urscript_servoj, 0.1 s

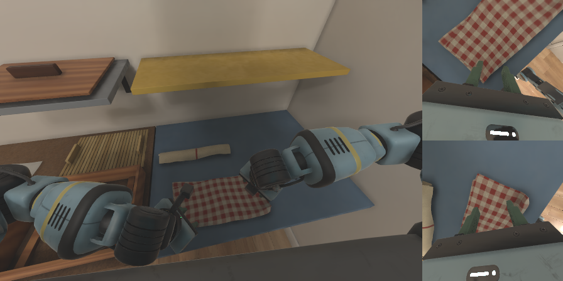R joints 110 41 -108 131 -120 84 -33, 392 -178 68, 25 -12 -96, -78 -61 -13, 60. L joints 93 30 -100 141 -141 84 60, 313 46 68, 33 -26 -91, -78 -62 -11, 42. Torso joints 438. Base. Head -6 47. Camera 176 -8 549, 68 -7 -73, -10 -100 0
servoj([1.9115, 0.7214, -1.8892, 2.2897, -2.1017, 1.4728, -0.5691]) # right
rq_move(116) # right
servoj([1.6234, 0.5323, -1.7497, 2.4665, -2.4535, 1.4699, 1.0503]) # left
rq_move(157) # left
set_torso([0.438])
set_base([0.000, 0.000, 0.0000])
set_head([-0.0991, 0.8194])

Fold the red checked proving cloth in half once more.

servoj([1.9371, 0.6931, -1.8726, 2.1825, -1.9833, 1.3795, -0.8866]) # right
servoj([1.5545, 0.4249, -1.7132, 2.4401, -2.5185, 1.6374, 1.2803]) # left
